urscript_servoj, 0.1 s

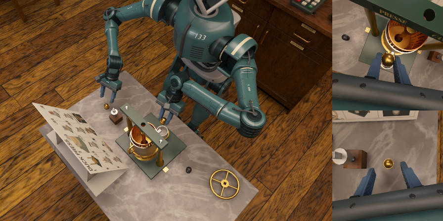R joints 40 53 -62 116 -142 68 46, 467 -205 59, 47 11 -87, 24 -97 0, 55. L joints 98 45 -97 133 -112 88 98, 403 152 219, 41 6 -91, 16 -99 1, 26. Torso joints 401. Base. Camera 782 502 1178, -38 -34 -86, -72 70 4
servoj([0.7006, 0.9289, -1.0904, 2.0214, -2.4785, 1.1827, 0.8111]) # right
rq_move(128) # right
servoj([1.7039, 0.7936, -1.6944, 2.3164, -1.9519, 1.5336, 1.7040]) # left
rq_move(196) # left
set_torso([0.401])
set_base([0.000, 0.000, 0.0000])

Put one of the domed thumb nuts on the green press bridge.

servoj([0.6988, 0.9276, -1.0917, 2.0187, -2.4815, 1.1806, 0.8114]) # right
servoj([1.7823, 0.8828, -1.6350, 2.2626, -1.8393, 1.5239, 1.4775]) # left
rq_move(207) # left
set_torso([0.402])
set_base([0.000, 0.000, 0.0001])
